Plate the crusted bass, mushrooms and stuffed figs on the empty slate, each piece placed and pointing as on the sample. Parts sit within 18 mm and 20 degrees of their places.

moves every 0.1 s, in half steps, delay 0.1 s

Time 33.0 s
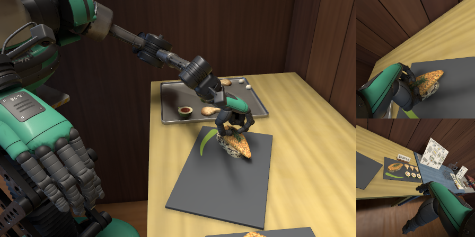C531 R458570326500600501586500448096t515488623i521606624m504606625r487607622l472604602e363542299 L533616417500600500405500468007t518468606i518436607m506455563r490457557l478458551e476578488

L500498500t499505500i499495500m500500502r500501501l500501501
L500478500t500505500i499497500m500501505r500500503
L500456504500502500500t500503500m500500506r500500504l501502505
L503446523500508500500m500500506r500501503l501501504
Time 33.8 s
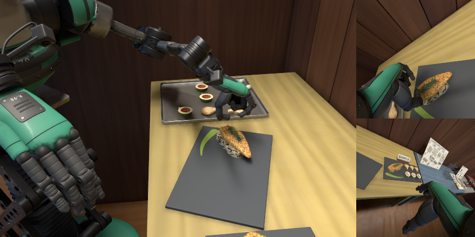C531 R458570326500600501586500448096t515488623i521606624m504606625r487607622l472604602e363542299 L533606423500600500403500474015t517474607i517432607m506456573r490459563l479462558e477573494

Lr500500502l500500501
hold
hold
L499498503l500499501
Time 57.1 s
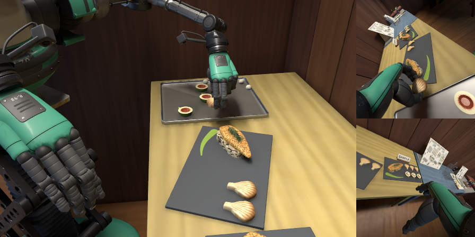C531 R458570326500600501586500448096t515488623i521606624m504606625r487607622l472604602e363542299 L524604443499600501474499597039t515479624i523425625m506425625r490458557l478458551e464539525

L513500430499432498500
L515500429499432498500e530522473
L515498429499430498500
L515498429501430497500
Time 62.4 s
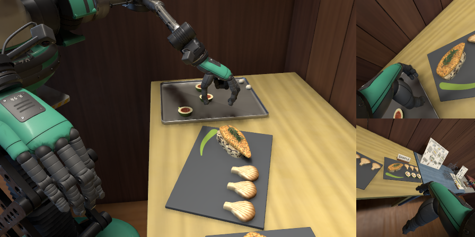C531 R458570326500600501586500448096t515488623i521606624m504606625r487607622l472604602e363542299 L525606452500600501400500507057t515489624i524417625m506417625r490460566l479461559e461537527

L483508608498534501500e412426533
L483514608498534501500e424438520
L487514596498530501500
L488516578500524500500
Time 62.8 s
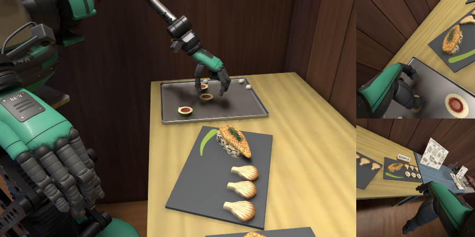C531 R458570326500600501586500448096t515488623i521606624m504606625r487607622l472604602e363542299 L521608474500600500405500532057t515489624i524417625m506417625r490460566l479461559e443522534

L492516551500516500500
L498516522
L500514504500502500500
hold
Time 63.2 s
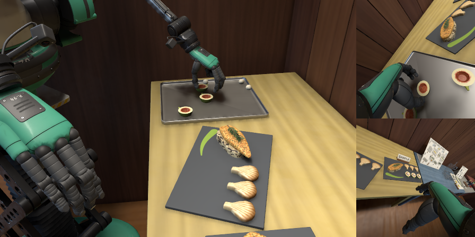C531 R458570326500600501586500448096t515488623i521606624m504606625r487607622l472604602e363542299 L519612485500600500410500543057t515489624i524417625m506417625r490460566l479461559e439516534

hold
hold
L499520496
L498540494t500497500i500503500m500502500
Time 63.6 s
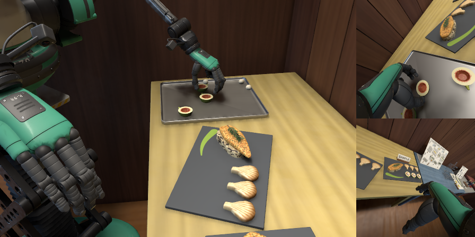C531 R458570326500600501586500448096t515488623i521606624m504606625r487607622l472604602e363542299 L519612485500600500410500543057t515489624i524417625m506417625r490460566l479461559e440517534

L499546496t500491500i500509500m500508500
L500534500t500489500i500512500m500512500
L500518500t500496500i500501500m500501500
L500506500t500493499i499501500m500501500r500500498l500500498
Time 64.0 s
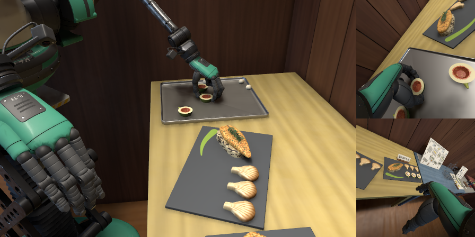C531 R458570326500600501586500448096t515488623i521606624m504606625r487607622l472604602e363542299 L519621484500600499410500543040t515481624i524426625m506425625r490460566l479461559e443521534

Lt500490498i499503499m500503499r500500497l501500497
Lt500490498i499506499m500506499r500500497
L500496500t500491499m500506499r500500497l501499497
L500476500i500506500m500506499r500500497
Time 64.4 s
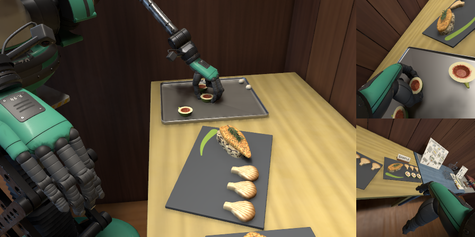C531 R458570326500600501586500448096t515488623i521606624m504606625r487607622l472604602e363542299 L519621484500600500410500543037t515478624i523426625m506425625r490460563l479461556e443521534

L499452496t501491499r500500497l500500498
L495434476500496500500t501489498m500506499r500500497l500500498
L491430452500490500500
L489452420500484500500i499505499r500499497l500499498
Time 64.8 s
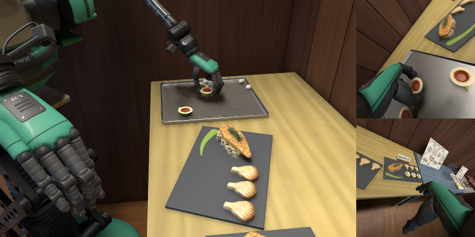C531 R458570326500600501586500448096t515488623i521606624m504606625r487607622l472604602e363542299 L518613483500600500409500542037t515478624i524427626m506426625r490460560l479460554e440517534

L487478398501480502500
L487496387500478500500
L487498387500476500500r499499499l500499499
L484498386500476500500
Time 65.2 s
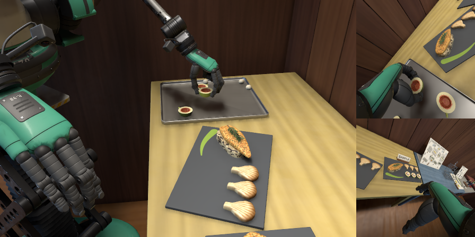C531 R458570326500600501586500448096t515488623i521606624m504606625r487607622l472604602e363542299 L516606464499600500404499530036t515478624i523427625m506426625r490459557l479459552e446524534

L483498384502478499500
L483500384502478499500r500498499
L484500386500478500500
L485500387500476500500e585584399
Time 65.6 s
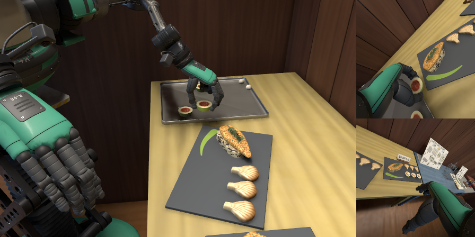C531 R458570326500600500586500448096t515488623i521606624m504606625r487607622l472604602e363542299 L513606440500600500401500513036t515478624i523427625m506426625r490458556l478458551e464541524

L484500386502476499500e578576383
L482500385502478499500
L482500385502478499500
L482500386500478500500
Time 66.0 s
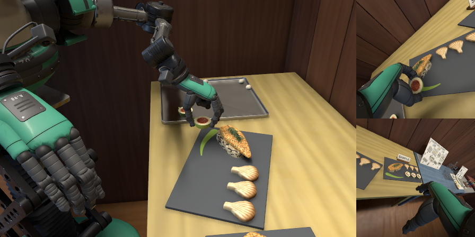C531 R458570326500600500586500448096t515488623i521606624m504606625r487607622l472604602e363542299 L510606414499600500400499494036t515478624i523427625m506426625r490457556l478458551e483560495

L482502386499478498500
L482504386499478498500e512526364
L482508386500478500500e501516364
L483512388500478500500e489512366
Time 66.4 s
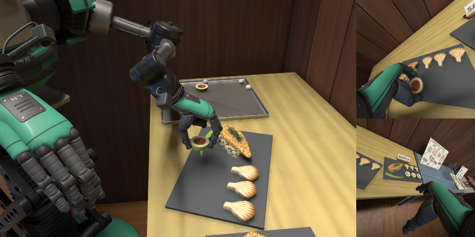C531 R458570326500600500586500448096t515488623i521606624m504606625r487607622l472604602e363542299 L507607390500600500402500478036t515478624i523427625m506426625r490457556l478458551e486567466

L485518392499478498500e477510373
L487520408499482498500e473506395
L489520429499486498500e472502421
L493520462
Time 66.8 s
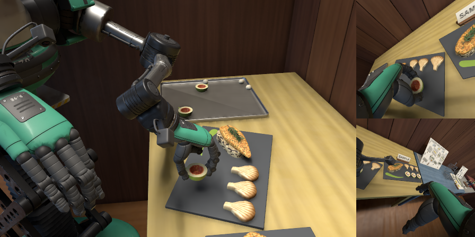C531 R458570326500600500586500448096t515488623i521606624m504606625r487607622l472604602e363542299 L505610371500600500406500465036t515478624i523427625m506426625r490457556l478458551e483568447

L498518486
hold
L501504502
hold
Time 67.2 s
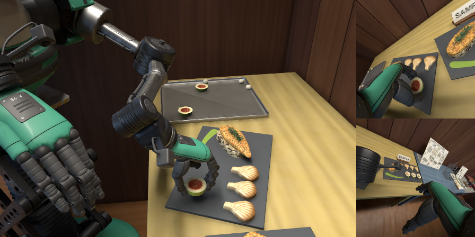C531 R458570326500600501586500448096t515488623i521606624m504606625r487607622l472604602e363542299 L504614366500600500408500462036t515478624i523427625m506426625r490457556l478458551e480569442

hold
L498514501
L498528501t501492499i500504500m500505499
L498530501t500497500i500501500m500502500
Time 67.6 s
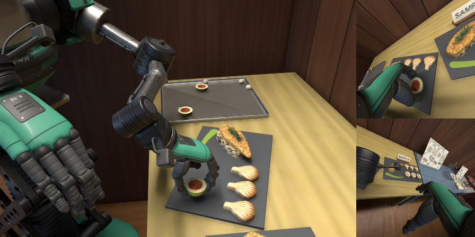C531 R458570326500600501586500448096t515488623i521606624m504606625r487607622l472604602e363542299 L504616366500600500407500462036t515478624i523427625m506426625r490457556l478458551e480570442

L500522500t500501500i500499500m500499500
Lt500501500
Lt500501500i500498500m500498500
Lt500502500i500497500m500497500
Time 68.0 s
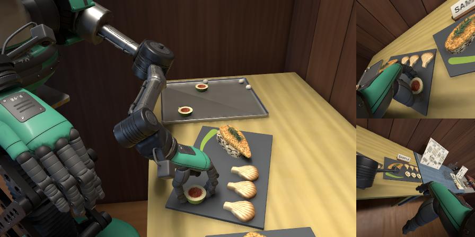C531 R458570326500600501586500448096t515488623i521606624m504606625r487607622l472604602e363542299 L504620366500600500407500462040t515480625i524426626m506424626r490457556l478458551e479571442

Lt500506500i500494500m500494500r500501501l500501501
Lt500507500i500494500m500494500r500501502l500500503
Lm500498500r500502506l500501503
Lr500501504l501502506
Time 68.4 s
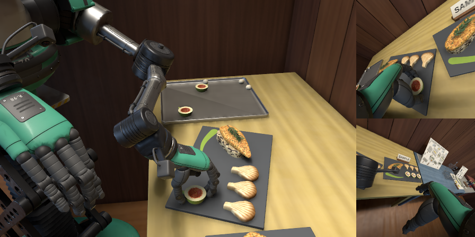C531 R458570326500600501586500448096t515488623i521606624m504606625r487607622l472604602e363542299 L504620366500600500407500462052t515486625i524419626m506418626r490458558l478459553e479571442

L500488500
L498464501r500502503l500500503
L500446515500508500500r500502503l500500502
L499438541500524500500r500501503
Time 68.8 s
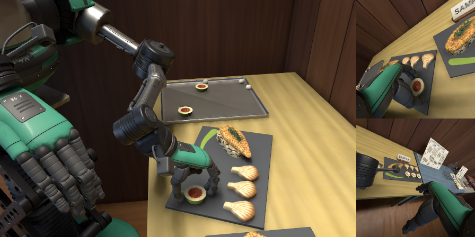C531 R458570326500600501586500448096t515488623i521606624m504606625r487607622l472604602e363542299 L504617366500600500407500462054t515487625i524419626m506419626r490460562l478461558e480570442

L500452569500538500500t500502500i500499500m500498500e540480598
L497474590501550502500r500499501e534482628
L497494600501556502500r500499501e520482645
L498500602501558502500r500499501e504478656
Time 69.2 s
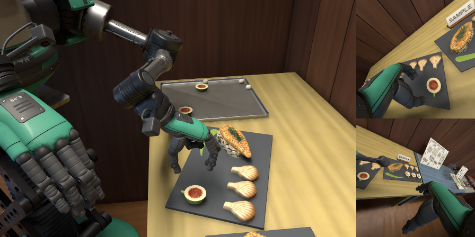C531 R458570326500600501586500449096t515488623i521606624m504606625r487607622l472604602e363542299 L503607378501600500401500486056t515489625i524418626m506418626r490461565l478461559e486567460

L495502601501556502500e491468655
L495502601501556502500
L497500600501556502500
L497498600501558502500
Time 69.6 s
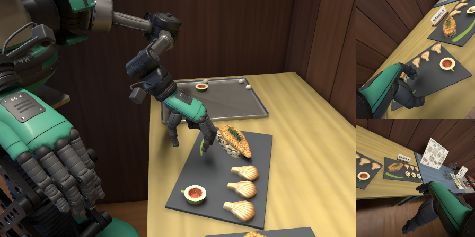C531 R458570326500600501586500448096t515488623i521606624m504606625r487607622l472604602e363542299 L502607399500600500403500526057t515489625i524418626m506417626r490460566l478461559e484560492

L497500600501558502500
L497500600499556503500
L497500600499556503500
L499500600499556503500
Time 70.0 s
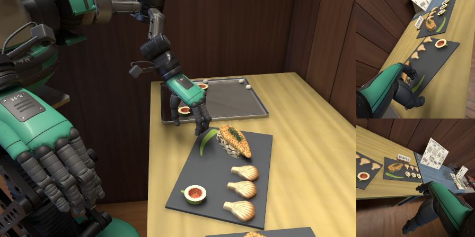C531 R458570326500600501586500448096t515488623i521606624m504606625r487607622l472604602e363542299 L501607422500600501425500567057t515489625i524418626m506417626r490460566l478461559e465542524

L500502597498554501500
L502502590498550501500
L502504585498548501500
L501506584501548502500e454474520
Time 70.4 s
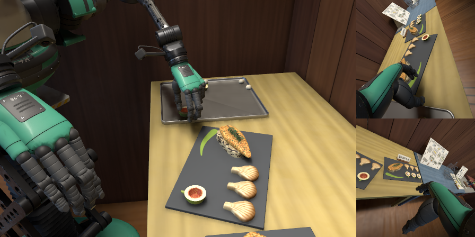C531 R458570326500600501586500448096t515488623i521606624m504606625r487607622l472604602e363542299 L500608441500600500456500590057t515489625i524418626m506417626r490460566l478461559e451529533

L501508584501548502500
L500510575498544501500
L501512566498538501500
L501514545499526503500
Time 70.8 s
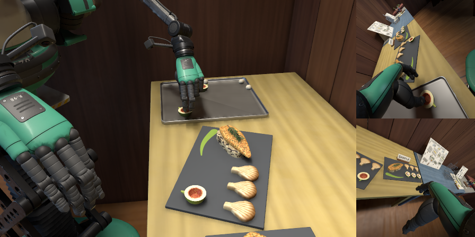C531 R458570326500600501586500448096t515488623i521606624m504606625r487607622l472604602e363542299 L500609457501600500486500599057t515489625i524418626m506417626r490460566l478461559e444527535

L499516520501512502500
L500514504
hold
hold
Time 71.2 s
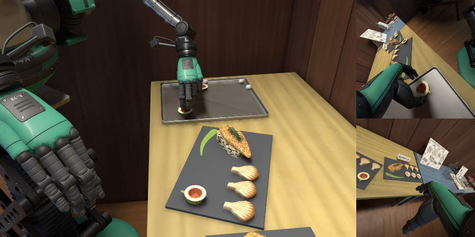C531 R458570326500600501586500448096t515488623i521606624m504606625r487607622l472604602e363542299 L500612462500600500495500600057t515489625i524418626m506417626r490460566l478461559e444528535

hold
L500520500
L498540501t500497500i500502500m500503500
L498546501t500492500i500508500m500509500
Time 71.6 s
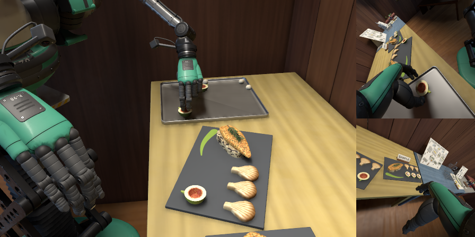C531 R458570326500600501586500448096t515488623i521606624m504606625r487607622l472604602e363542299 L500614462500600500494500600057t515489625i524418626m506417626r490460566l478461559e445528535

L500534500t500497500i500504500m500505500
L500518500t500495499i500502499m500502499r500500499
L500506500t500499500i500503500m500503500r500500501
Lt500496500i500505500m500505500r500500501
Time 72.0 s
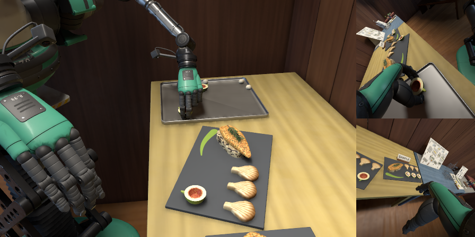C531 R458570326500600501586500448096t515488623i521606624m504606625r487607622l472604602e363542299 L500621462500600500495500600046t515484624i524423625m506423625r490460566l478461559e448530534

Lt500496500i500505500
Lt500495500m500503500
L500486500t500497500r500500499
L500464500t500493499i499504499m500503499r500500498l501500499
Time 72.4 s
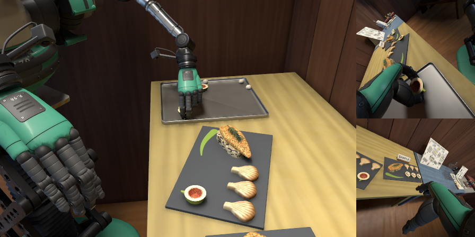C531 R458570326500600501586500448096t515488623i521606624m504606625r487607622l472604602e363542299 L500621462500600500494500600039t515481625i524427625m506427626r490460566l478461559e448530534

L501440487500498500500t501489498i499506499m500505498r500500497l501500497
L501426465500494500500m500505498r500500497
L505440438500488500500t501488498i500507499m500506498r500500497l501500497
L509468410500484500500r500500497
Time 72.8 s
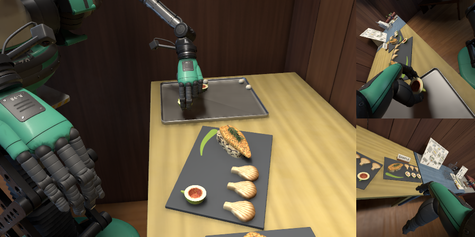C531 R458570326500600501586500448096t515488623i521606624m504606625r487607622l472604602e363542299 L500610459500600500493500600037t515480624i523428625m506428625r490460563l479461557e445528535

L511490392501482502500m500506499r500500497l500500498
L512496385500480500500
L510498386500478500500i499506499r500500497l500500498
L510498386497480499500
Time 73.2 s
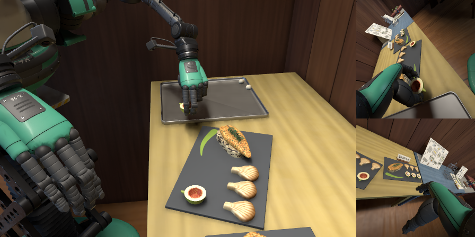C531 R458570326500600501586500448096t515488623i521606624m504606625r487607622l472604602e363542299 L502606439500600501480499598036t515480624i524429625m506429625r490460560l479461554e457534530

L511500388499480498500
L511500388499480498500r499499498l500499499e570554427
L511502388499478498500
L511504388499480498500
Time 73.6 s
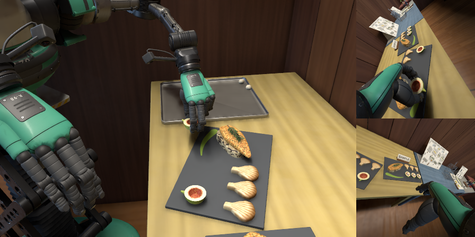C531 R458570326500600500586500448096t515488623i521606624m504606625r487607622l472604602e363542299 L505606413499600500465500594036t515480624i524428625m506429625r490460557l479460552e475549513

L509512389499480498500r500498499l500499499
L512518390499480498500
L510522401501482497500
L507522420501486497500
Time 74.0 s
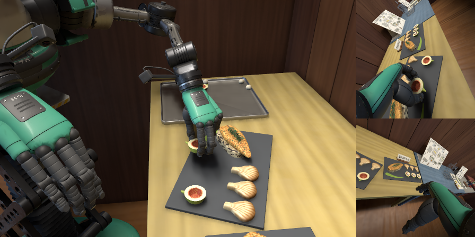C531 R458570326500600500586500448096t515488623i521606624m504606625r487607622l472604602e363542299 L508609390499600500451500587036t515480624i524428625m506429625r490458556l478459551e484559493

L503522449499490498500
L502522478
L501516497
hold
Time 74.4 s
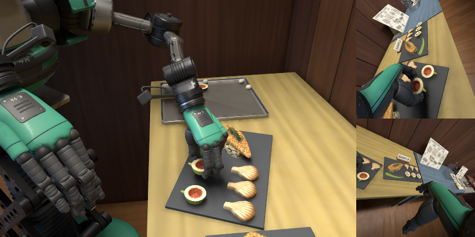C531 R458570326500600501586500448096t515488623i521606624m504606625r487607622l472604602e363542299 L509613380500600500446500584036t515480624i524428625m506429625r490458556l478459551e485562486

L499502503
hold
L500500500
L500508500
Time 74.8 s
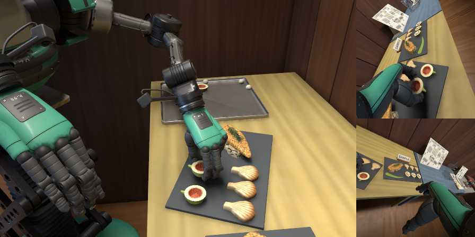C531 R458570326500600501586500448096t515488623i521606624m504606625r487607622l472604602e363542299 L508614381500600500446500584036t515480624i524428625m506429625r490458556l478459551e485562486

L501522502
L499530503t500495499i500503499m500502499
L498526501t500501500i500499500m500499500
L498516501
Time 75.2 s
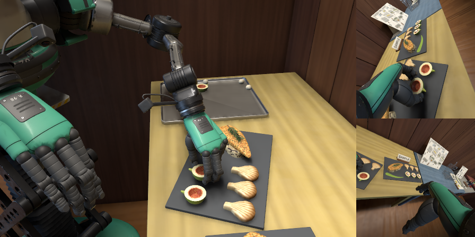C531 R458570326500600501586500448096t515488623i521606624m504606625r487607622l472604602e363542299 L509618381500600500446500584037t515481624i524428625m506428625r490458556l478459551e485564486

L500506500t500501500i500498500m500498500
Lt500502500i500498500m500498500
Lt500503500i500497500m500497500
Lt500507500i500493500m500493500r500502503l501502502
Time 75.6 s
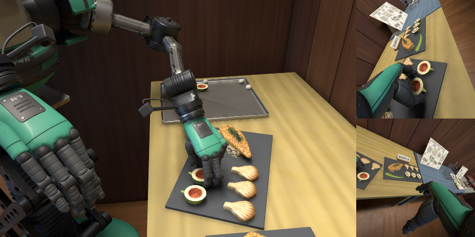C531 R458570326500600501586500448096t515488623i521606624m504606625r487607622l472604602e363542299 L509620381500600499446501584041t515482624i524426625m506426625r490458556l478459551e485564486

Lt500505500r500502506l501502505
Lr500500505l500502505
L500492500r500500503
L500472500r500500502l500500502
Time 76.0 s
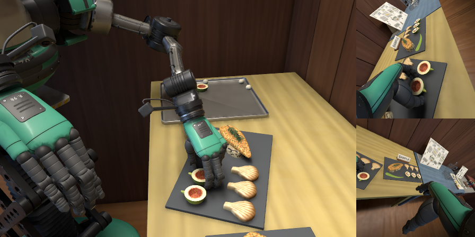C531 R458570326500600501586500448096t515488623i521606624m504606625r487607622l472604602e363542299 L509620381500600500446501584054t515488624i524419625m506419625r490459561l479461556e485564486

L501452508500502500500r500500502l501500502
L502440532500504500500t500499500r500500502
L503446561501506502500t500501500i499498500m500498500r500500502l500500502e493458559
L505466587501510502500r500500502
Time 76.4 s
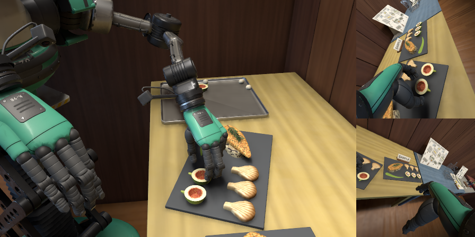C531 R458570326500600501586500448096t515488623i521606624m504606625r487607622l472604602e363542299 L509612383500600500448500585054t515488624i524419625m506419625r490459564l479461558e485561489

L509486602500514500500
L509498608500514500500
L508500611501514502500
L507500609501514502500
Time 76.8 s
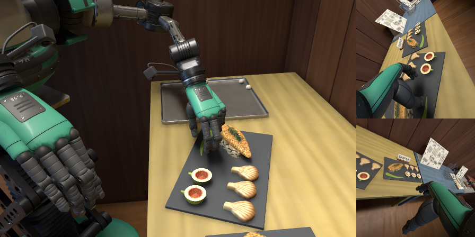C531 R458570326500600501586500448096t515488623i521606624m504606625r487607622l472604602e363542299 L510607403501600500455501589057t515489624i523417625m506417625r490459566l478461559e479553507

L507500609501512502500
L509500608501512502500
L510500610500514500500
L510500610500514500500
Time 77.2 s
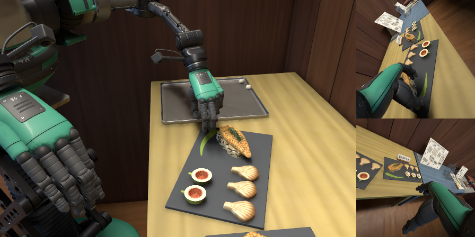C531 R458570326500600501586500448096t515488623i521606624m504606625r487607622l472604602e363542299 L511607425500600500463500593057t515489624i523417625m506417625r490459566l478461559e467543522

L508500611501512502500
L507500609501512502500
L509500608501514502500
L509502608500514500500e453482523
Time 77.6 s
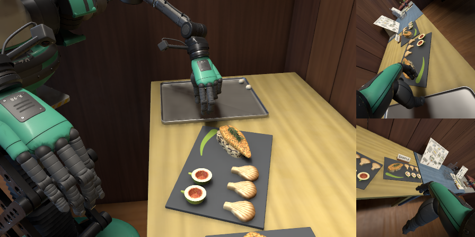C531 R458570326500600501586500448096t515488623i521606624m504606625r487607622l472604602e363542299 L513607451500600500473500596057t515489624i523417625m506417625r490459566l478461559e452531532

L508502607500514500500e458488519
L506502607500514500500
L505504610501514502500
L509502608501514502500
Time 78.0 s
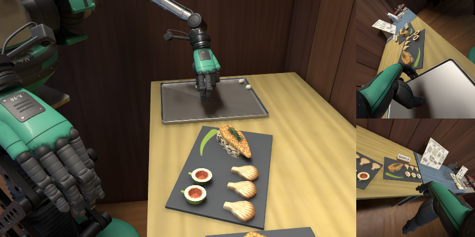C531 R458570326500600501586500448096t515488623i521606624m504606625r487607622l472604602e363542299 L514608470500600500482500598057t515489624i523417625m506417625r490459566l478461559e446529535

L509504608501514502500
L507506609502514499500
L507510603502514499500
L506510586502512499500
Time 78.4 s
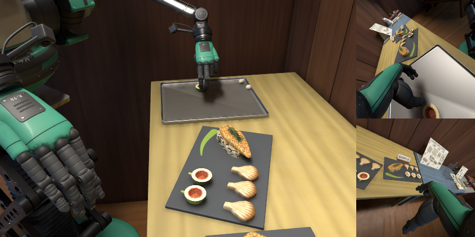C531 R458570326500600501586500448096t515488623i521606624m504606625r487607622l472604602e363542299 L515609496500600500492500600057t515489624i523417625m506417625r490459566l478461559e442529536

L506512562501508502500
L503514533
L500516511
L500510500502500499500
